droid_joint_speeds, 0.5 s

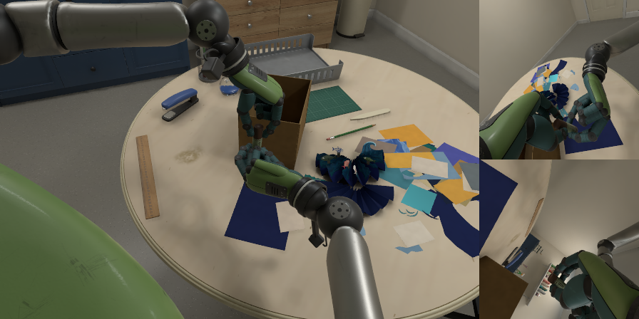R joints 14 13 -28 95 95 -44 -164, 541 53 190, 82 57 0, -57 82 -2, 12, tips 19 37 123, 25 65 126, 6 64 126, -10 43 56, -22 41 51. L joints 82 37 -87 95 90 -57 -6, 544 57 240, -9 5 -99, -44 89 9, 3, tips 15 -34 124, 16 -61 125, 6 -44 68, -10 -40 61, -21 -40 55. Camera 73 -160 677, 62 34 -70, 47 -88 -1

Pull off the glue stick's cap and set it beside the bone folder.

[0.00, 0.00, 0.00, 0.00, 0.00, 0.00, 0.00, 0.81, 0.007, -0.042, 0.016, 0.004, 0.026, 0.006, 0.000, 0.030, 0.011, 0.000, 0.000, 0.000, 0.000, 0.000, 0.000, 0.00, 0.00, 0.00, 0.00, 0.00, 0.00, 0.00, 1.00, 0.000, 0.000, 0.000, 0.000, 0.000, 0.000, 0.000, 0.000, -0.008, 0.000, -0.002, -0.008, -0.001, -0.003, -0.006]
